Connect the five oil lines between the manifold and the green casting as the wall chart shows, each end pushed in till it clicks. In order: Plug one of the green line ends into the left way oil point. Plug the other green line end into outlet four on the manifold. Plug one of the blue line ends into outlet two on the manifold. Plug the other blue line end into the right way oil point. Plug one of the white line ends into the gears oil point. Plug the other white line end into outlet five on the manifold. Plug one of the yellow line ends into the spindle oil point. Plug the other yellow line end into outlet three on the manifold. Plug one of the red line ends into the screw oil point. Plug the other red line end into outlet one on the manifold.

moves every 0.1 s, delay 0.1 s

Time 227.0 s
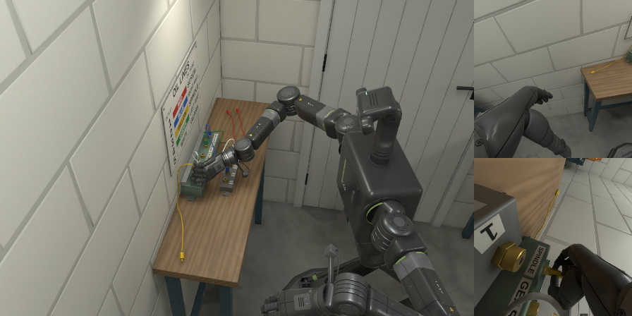C543 R459801549411536527469494405000t514538604i518559607m507546563r490543555l478542551e557767619 L535759391497594534600500508096t515512623i521394624m504394625r487393622l472396602e628751361

R501500500
R501498500
R501497499
hold
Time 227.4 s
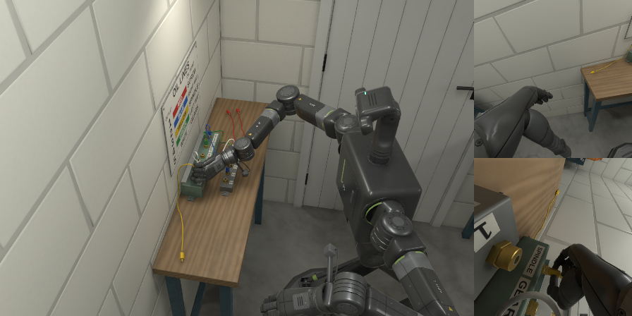C543 R459801549411537528469495405000t516537605i519558607m507546563r490543555l478542551e556766619 L535758391498594534600500507096t515512623i521394624m504394625r487393622l472396602e627751361

R502497500
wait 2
Rt502512493i502488493
Rt500501500i500499500
R501497500t500499500i500501500
Rt500499500
Rt500499499i500501499
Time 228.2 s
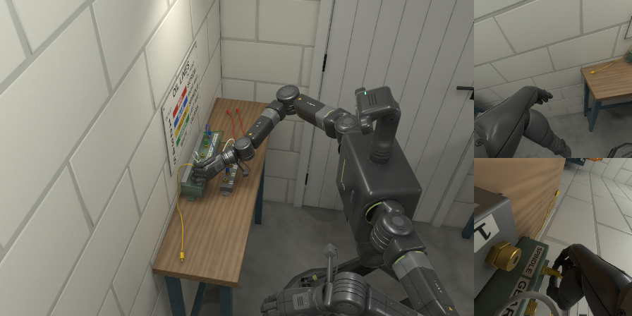C543 R460800549411537527469495405003t516535606i518560608m507546563r490543555l478542551e556765619 L535758391498594534600500507096t515512623i521394624m504394625r487393622l472396602e627751361

Rt500497500i500502499
Rt500493501i499505499m500499504r500498504l501498502
Rt501493501i499505500m500499506r500499503l500499502
Rt501496500m500500506r500498506l500499504
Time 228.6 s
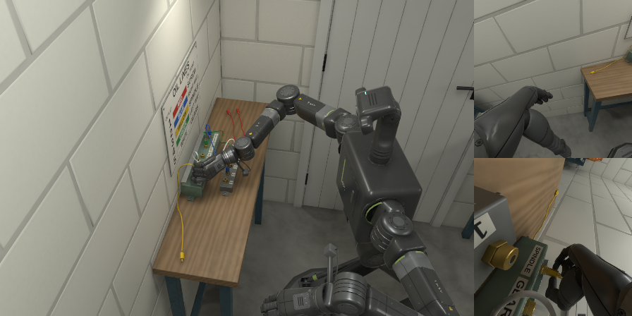C543 R460800549411536527469495405009t516530606i518564607m507545565r490542557l478541552e556765619 L535758391498594534600500507096t515512623i521394624m504394625r487393622l472396602e628751361

Rt501500500i500501500m500500506l501499503
R507496499m499499505l501498505
R518490495m499499504r500500502l501499504
R526477489498501499500r500500502l501499504
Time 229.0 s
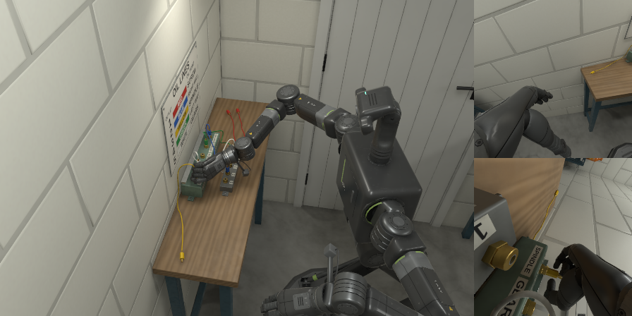C543 R462799548411536527469495405012t517528606i518566607m506544572r490541562l478539557e557765620 L535759391498594534600500507096t515512623i521394624m504394625r487393622l472396602e627751361

R527461484496503497500r500500502e499480502
R518462475490507492500r500500502l500500501
R503481463483512485500m500500501r500500502
R491499455478515480500
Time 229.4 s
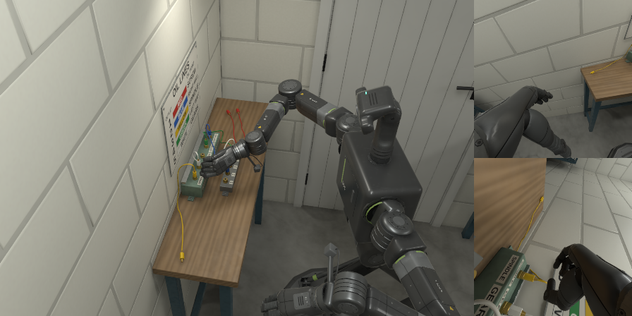C543 R471786540416546529461488409011t517529606i518566607m506544574r490541565l479539560e551759616 L535758391497594534600500507096t515512623i521394624m504394625r487393622l472396602e628751361

R486506454476517479500
R485508456476517479500e463505456
R485508456476516479500e468505456
R485507457476516480500e473507456
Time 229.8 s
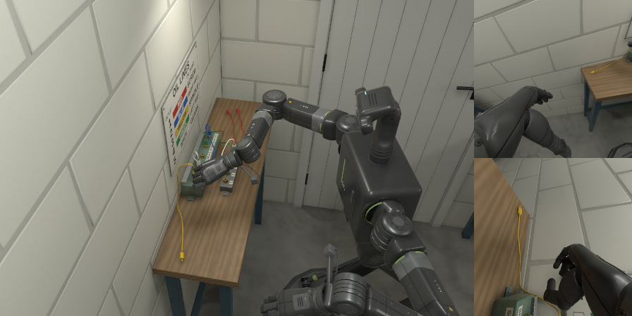C543 R466790520443579525435476428011t517529606i518566607m506543574r490541566l478539560e535761597 L535759391498594534600500507096t515512623i521394624m504394625r487393622l472396602e628751361

R486509458476517480500e478510457
R486509458476517480500
R486510458476517480500
R485510459476516480500
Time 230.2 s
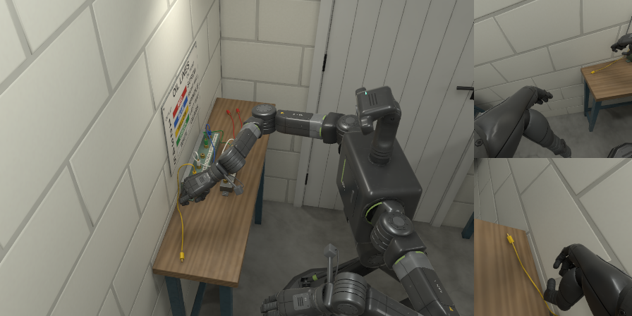C543 R461795500474596504413478455011t517529606i518566607m506543574r490541566l478539560e527766579 L535759391498594534600500507096t515512623i521394624m504394625r487393622l472396602e628751361

R486511460476516480500
R487515462477516481500
R488524465479515483500
R491529474484511487500e501516473
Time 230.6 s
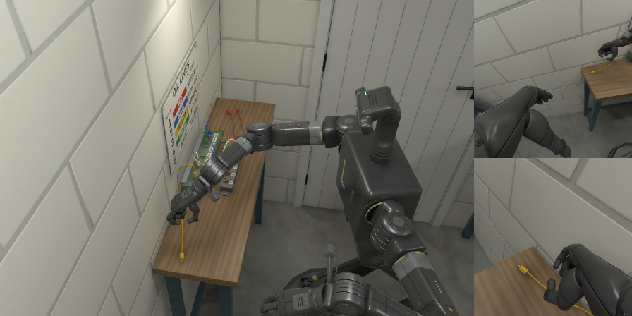C543 R456802480503595470401498485011t517529606i518566607m506543574r490541566l478539560e524772562 L535759391498594534600500507096t515512623i521394624m504394625r487393622l472396602e627751361

R496530487491506493500e502514486
R499522496
R500512500499501501500
hold
